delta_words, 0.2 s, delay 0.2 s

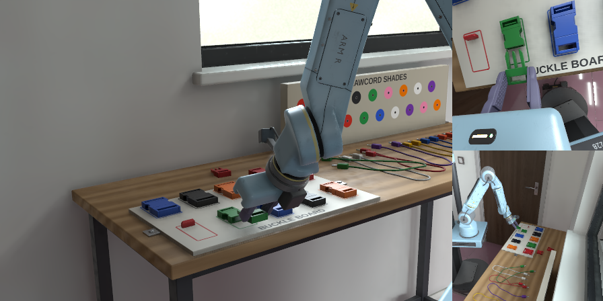R 55 317 867, -34 79 52, 84 0 55, 33. Base. Camera 1160, -1 24 97, 100 3 0

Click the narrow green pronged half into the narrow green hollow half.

R down 3 away 1 tipaway 0 close 10 B500500500
